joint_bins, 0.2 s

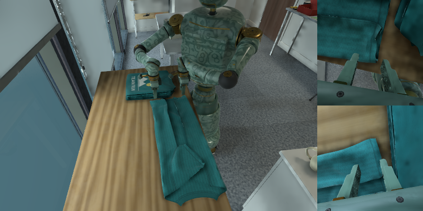R joints 63 36 -66 107 104 -120 -30, 458 -154 880, 3 3 -100, -72 -69 -4, 37. L joints 80 7 -95 112 106 -112 96, 322 -28 878, 3 3 -100, -73 -69 -4, 42. Torso joints 317. Base. Camera 1151 442 1617, -57 -47 -68, -60 80 -4

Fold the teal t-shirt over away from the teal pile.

121 129 130 130 119 133 123 86 126 123 124 125 123 128 132 97 128 128 128 128
